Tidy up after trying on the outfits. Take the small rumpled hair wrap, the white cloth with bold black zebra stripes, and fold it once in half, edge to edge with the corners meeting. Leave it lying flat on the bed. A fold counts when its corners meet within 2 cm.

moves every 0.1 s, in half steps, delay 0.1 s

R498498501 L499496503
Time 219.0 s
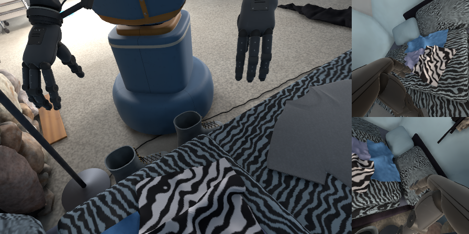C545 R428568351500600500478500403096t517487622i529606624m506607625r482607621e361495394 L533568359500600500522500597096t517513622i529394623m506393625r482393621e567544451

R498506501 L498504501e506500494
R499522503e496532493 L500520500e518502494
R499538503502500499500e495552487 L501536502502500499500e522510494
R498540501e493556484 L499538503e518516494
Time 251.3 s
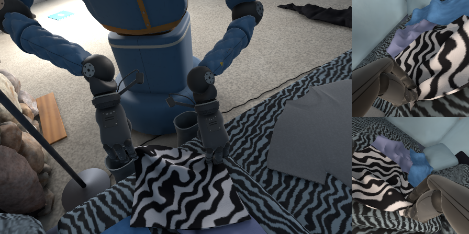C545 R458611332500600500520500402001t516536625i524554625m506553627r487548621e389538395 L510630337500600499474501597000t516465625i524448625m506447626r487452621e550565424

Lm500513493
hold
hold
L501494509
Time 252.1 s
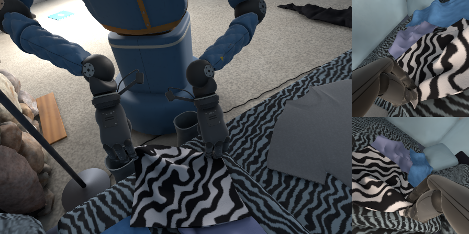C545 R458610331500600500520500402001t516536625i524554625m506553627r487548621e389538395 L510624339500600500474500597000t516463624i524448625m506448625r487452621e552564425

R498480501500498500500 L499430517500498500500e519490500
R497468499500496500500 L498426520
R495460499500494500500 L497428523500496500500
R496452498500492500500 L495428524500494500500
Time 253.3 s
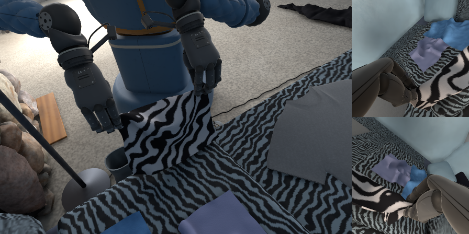C545 R456581333500600500544500410001t516536625i524554625m506553627r487548621e375523389 L506581357500600500457500590000t515463624i524448625m506448625r487452621e554563424

R497478507500484500500 L484480521500492500500e439534515
R499488505500490500500 L490488515500494500500e410548544
R497492502500496500500 L497494511502496499500e436530533
R498496501
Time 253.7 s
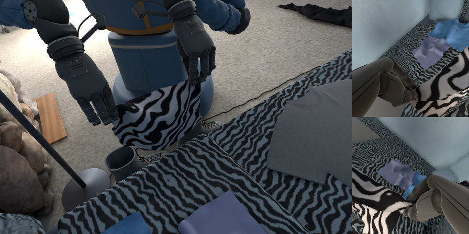C545 R455577334500600500553500415001t516536625i524554625m506553627r487548621e372519389 L503577361499600500452500587000t515463624i524448625m506448625r487452621e539571429

hold
hold
hold
hold
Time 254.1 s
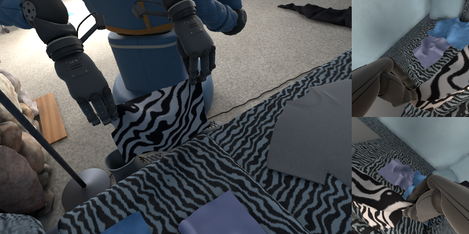C545 R455577334500600500553500415001t516536625i524554625m506553627r487548621e372519389 L503577361500600500452500587000t515463624i524448625m506448625r487452621e539571429

hold
hold
hold
hold
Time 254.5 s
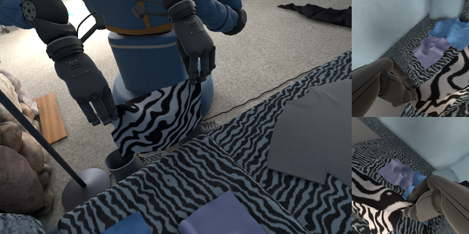C545 R455577334500600500553500415001t516536625i524554625m506553627r487548621e372519389 L503577361500600500452500587000t515463624i524448625m506448625r487452621e539571429

hold
hold
hold
hold
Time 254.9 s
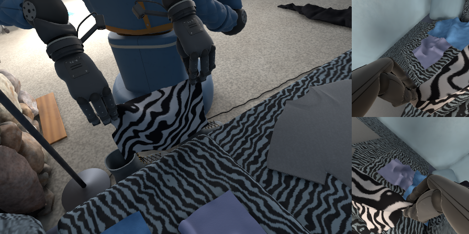C545 R455577334500600500553500415001t516536625i524554625m506553627r487548621e372519389 L503577361500600500452500587000t515463624i524448625m506448625r487452621e539571429

hold
hold
hold
hold
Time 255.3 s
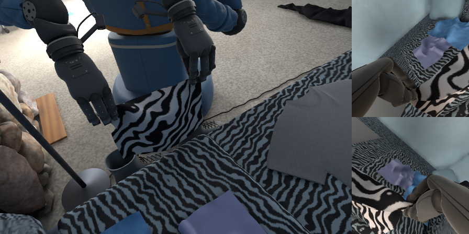C545 R455577334500600500553500415001t516536625i524554625m506553627r487548621e372519389 L503577361500600500452500587000t515463624i524448625m506448625r487452621e539571429

hold
hold
hold
hold
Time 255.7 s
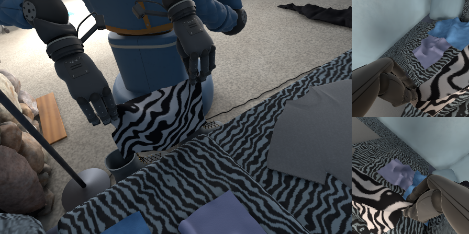C545 R455577334500600500553500415001t516536625i524554625m506553627r487548621e372519389 L503577361500600500452500588000t515463624i524448625m506448625r487452621e539571429

hold
hold
hold
hold
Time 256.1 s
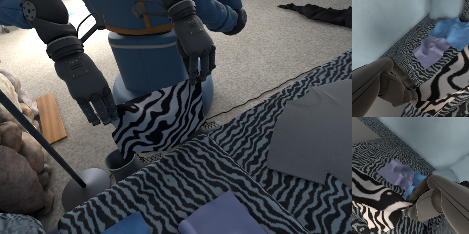C545 R455577334500600500553500415001t516536625i524554625m506553627r487548621e372519389 L503577361500600500452500587000t515463624i524448625m506448625r487452621e539571429

hold
hold
hold
hold
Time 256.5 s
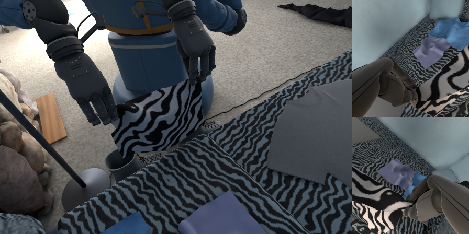C545 R455577334500600500553500415001t516536625i524554625m506553627r487548621e372519389 L503577361500600500452500588000t515463624i524448625m506448625r487452621e539571429

hold
hold
hold
hold
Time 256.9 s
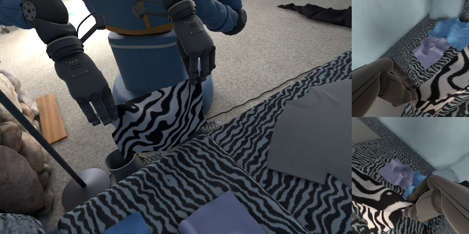C545 R455577334500600500553500415001t516536625i524554625m506553627r487548621e372519389 L503577361500600500452500587000t515463624i524448625m506448625r487452621e539571429

hold
hold
hold
hold
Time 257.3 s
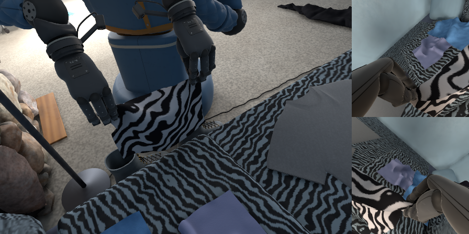C545 R455577334500600500553500415001t516536625i524554625m506553627r487548621e372519389 L503577361500600500452500588000t515463624i524448625m506448625r487452621e539571429

hold
hold
hold
R504498500 L507500500
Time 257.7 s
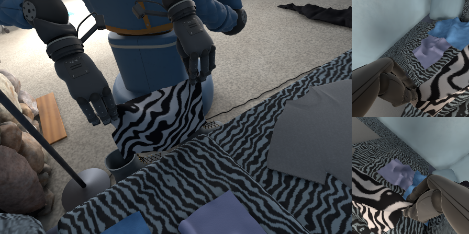C545 R455577334500600500553500415001t516536625i524554625m506553627r487548621e372519389 L503577361500600500452500587000t515463624i524448625m506448625r487452621e539571429

R512500497 L514502501500498500500
R516500495 L517504501
R514498496500502500500 L519504500
R513498495 L519504500499498498500
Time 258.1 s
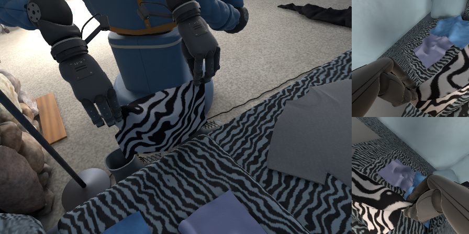C545 R458577333500600500553500415001t516536625i524554625m506553627r487548621e374519388 L506578361500600500451500587000t515463624i524448625m506448625r487452621e541570431

R513498495 L515504502
L507502500
L503498501
hold
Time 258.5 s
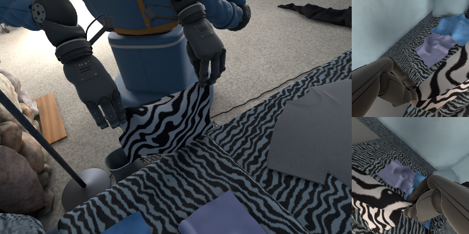C545 R460578332500600500552500415001t516536625i524554625m506553627r487548621e377519388 L509579361500600500450500587000t515463624i524448625m506448625r487452621e543569433

hold
hold
hold
hold
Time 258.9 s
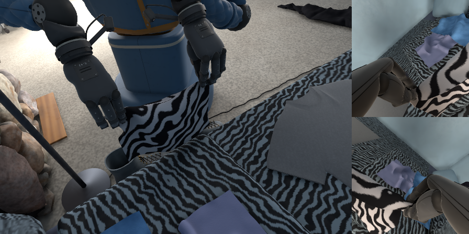C545 R460578332500600500552500415001t516536625i524554625m506553627r487548621e377519388 L509579361500600500450500587000t515463624i524448625m506448625r487452621e543569433

hold
hold
hold
hold
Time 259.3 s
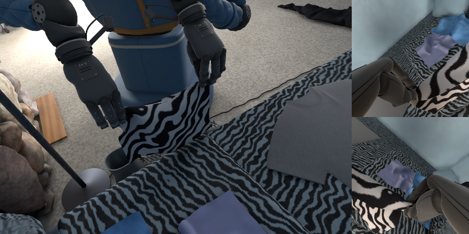C545 R460578332500600500552500415001t516536625i524554625m506553627r487548621e377519388 L509579361500600500450500587000t515463624i524448625m506448625r487452621e543569433

hold
hold
hold
hold
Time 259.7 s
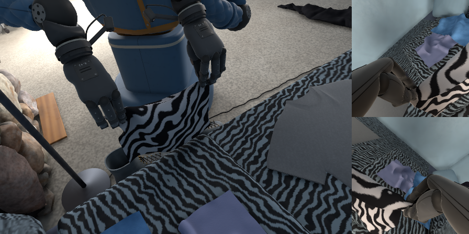C545 R460578332500600500552500415001t516536625i524554625m506553627r487548621e377519388 L509579361500600500450500587000t515463624i524448625m506448625r487452621e543569433

hold
hold
hold
R511502491496502498500 L511502491497500499500
R523508480493504497500 L522506478
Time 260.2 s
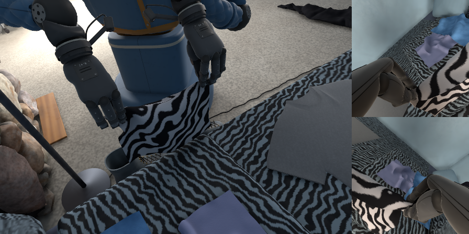C545 R460578331500600500552500414001t516536625i524555625m506553627r487548621e378520388 L510579360500600500450501587000t515463624i524448625m506448625r487452621e544569434

R528518469492502495500 L527518468496500498500
R528528465489502493500 L529526462492500495500
R524538467486500492500 L526536466491500496500
R519544470487500494500 L521542469491500496500
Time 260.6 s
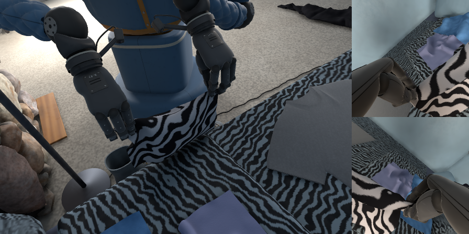C545 R466582325503600494550493414001t516536625i524555626m506553627r487548621e385522388 L515584354502600497450504587000t515463624i524448625m506448625r487452621e546568434

R517548474487500494500 L519548473492500495500e510496508
R516552476486500492500 L516550476492500495500e509496507
R512556481488500491500 L514552480491500496500e503498510
R511558487489500493500 L511554484491500496500
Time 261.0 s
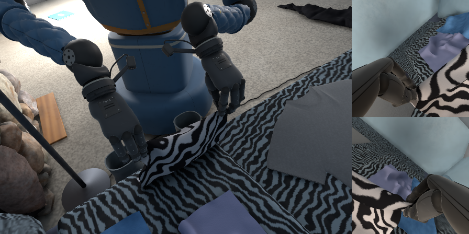C545 R470593318508599485550483415001t516537625i524555626m506553627r487548621e393529391 L520595347505599491450510586000t515463624i524448625m506448626r487452621e549567437

R507558491490500494500 L508556490493500497500
R503558498492500495500 L503556498
R496558509 L496554509497500499500
R492552521 L491550520
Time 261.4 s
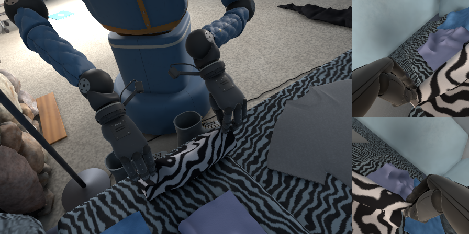C545 R472607315513597479549475416001t516537625i524555626m506553627r487548621e402536396 L522608344508599487450515586000t515463624i524448625m506448626r487452621e547567440

R485536525 L487536524500500500500
R485520525501500502500 L487522522e495502508
R489508516 L491508512
L499500505
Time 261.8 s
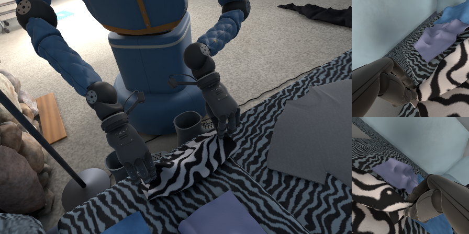C545 R470617319512597479549475416001t516537625i524555626m506553627r487548621e402542399 L519617348508599487450515585000t515463624i524448625m506448626r487452621e545568444

hold
R499496503 L498496501
hold
hold
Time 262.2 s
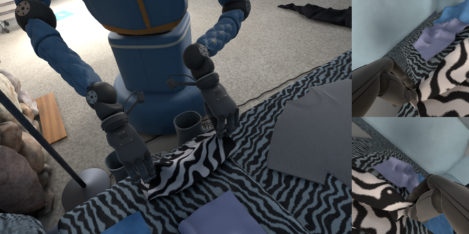C545 R470617320512597479549476416001t516537625i524555626m506553627r487548621e402542399 L519618349508599487450515585000t515463624i524448625m506448626r487452621e545568444

hold
hold
R499494505
hold
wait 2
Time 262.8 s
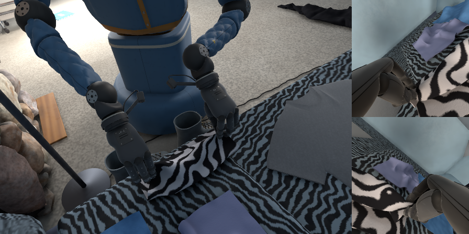C545 R470617320512597479549476416001t516537625i524555626m506553627r487548621e401542399 L519618349508599487450515585000t515463624i524448625m506448626r487452621e545568444

R502482499498502504500 L500486500
R505466497495502508500 L502472499
R508458493493502511500 L504464495
R509456488492502514500 L506462490499498498500
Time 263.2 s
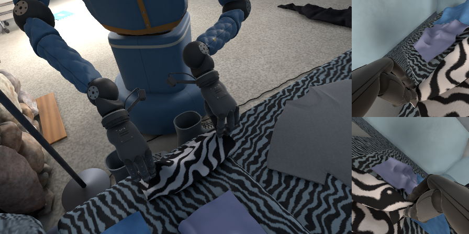C545 R470614319509597477549476416001t516537625i524555626m506553627r487548621e401541398 L519615349508599487450515585000t515463624i524448625m506448626r487452621e546568444

R514458485492502514500e530470487 L507462484
R515460482490504515500 L510464482
R515466482491504512500 L511470484500498500500
R514476485494502510500 L510478485
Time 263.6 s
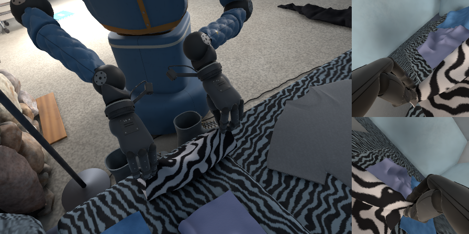C545 R473604314497595470550476417001t516537625i524555626m506553627r487548621e407535396 L521607345508599487449516585000t515463624i524448625m506448626r487452621e547568440

R507486491497500507500 L506486490
hold
hold
hold
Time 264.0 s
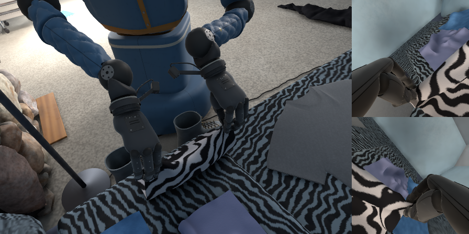C545 R474602312493595469550476417001t516537625i524555626m506553627r487548621e411533396 L523605343508599487449516585000t515463624i524448625m506448626r487452621e547568438

hold
hold
R493482509501500502500 L493482509501500502500
R489468516504502502500 L489468516
R484458524505502501500 L486456523504502502500e507498496
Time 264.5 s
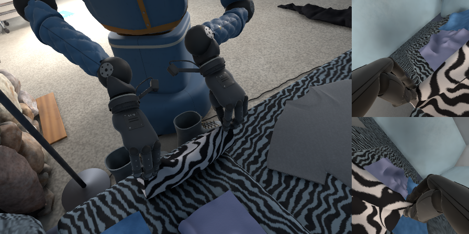C545 R474600313492595469550477417001t516537625i524555626m506553627r487548621e409533395 L522603344507599487449515585000t515463624i524448625m506448626r487452621e547568439

R482452529507502503500 L484452528507504503500
R479452531508502505500 L484450528507504503500
R480452533509502507500 L483452526507502503500
R478454534510504506500 L480454526507502503500
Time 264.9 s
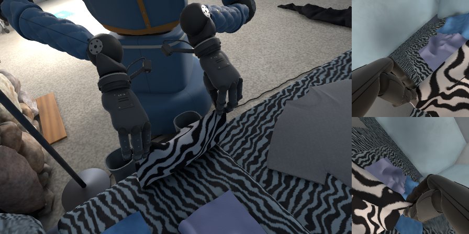C545 R469590320488596475549484415001t516537625i524555626m506553627r487548621e395528390 L518592351505600492450510586000t515463624i524448625m506448626r487452621e548567438

R477454535510504506500 L480456526508504505500
R475458536510506506500 L481458527509506504500
R474462539510506506500 L480462528508506502500
R473468541510506506500 L481470527507506503500
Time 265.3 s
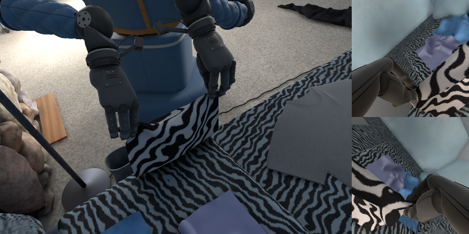C545 R464582328484597481547491412001t516537625i524555626m506553627r487548621e389525389 L514584356502600497453504588000t515463624i524448625m506448625r487452621e547568437

R474474539509506504500 L482474525507506503500
R480482533507506503500 L487482517
R485490525507504503500 L491490508500502500500
R492496514 L495496503500502500500
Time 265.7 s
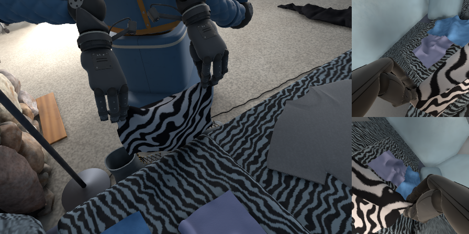C545 R459578335481597488543497410001t516537625i524555625m506553627r487548621e383522388 L510580360500600500456500590000t515463624i524448625m506448625r487452621e545569435

R498496504 Le505498492
hold
L501496502
R499496503
